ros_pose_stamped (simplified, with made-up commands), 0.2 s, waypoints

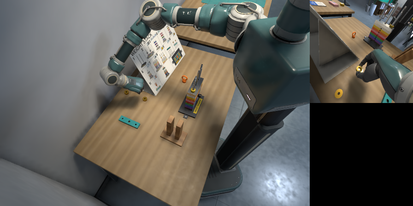R 439 -323 101, -6 -33 -94, -98 19 -1, 7, tips 15 30 125, 15 61 125, 7 44 67, -10 41 60, -21 40 54. Base. Camera 420 323 868, -6 -56 -82, -99 16 -4
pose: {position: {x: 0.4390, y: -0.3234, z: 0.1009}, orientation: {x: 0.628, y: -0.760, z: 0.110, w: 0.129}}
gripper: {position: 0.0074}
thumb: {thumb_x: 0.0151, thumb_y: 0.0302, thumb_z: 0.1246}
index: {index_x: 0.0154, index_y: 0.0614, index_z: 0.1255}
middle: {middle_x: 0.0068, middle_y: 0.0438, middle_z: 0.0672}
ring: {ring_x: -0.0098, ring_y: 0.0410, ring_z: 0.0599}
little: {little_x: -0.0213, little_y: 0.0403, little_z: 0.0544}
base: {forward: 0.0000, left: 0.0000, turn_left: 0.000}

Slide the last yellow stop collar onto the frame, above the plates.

pose: {position: {x: 0.4089, y: -0.3152, z: 0.1492}, orientation: {x: 0.609, y: -0.774, z: 0.104, w: 0.135}}
gripper: {position: 0.0000}
thumb: {thumb_x: 0.0161, thumb_y: 0.0396, thumb_z: 0.1221}
index: {index_x: 0.0165, index_y: 0.0519, index_z: 0.1230}
middle: {middle_x: 0.0068, middle_y: 0.0443, middle_z: 0.0646}
ring: {ring_x: -0.0098, ring_y: 0.0420, ring_z: 0.0585}
little: {little_x: -0.0213, little_y: 0.0408, little_z: 0.0529}
base: {forward: -0.0001, left: 0.0002, turn_left: 0.000}
